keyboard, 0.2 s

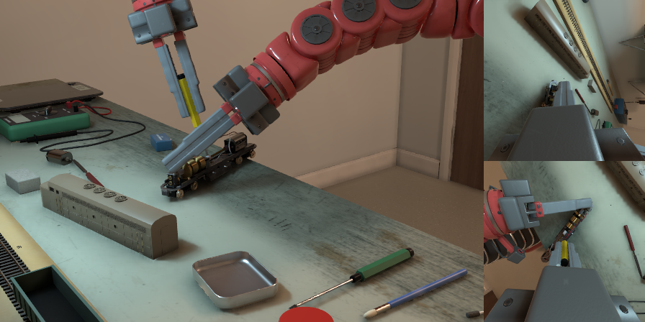R -73 192 799, 27 95 -15, -96 27 -4, 10. L -90 240 711, -77 57 -27, -61 -78 11, 0. Camera 1140, -1 32 95, 100 3 0

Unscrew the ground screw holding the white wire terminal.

R> a1 r1 x9
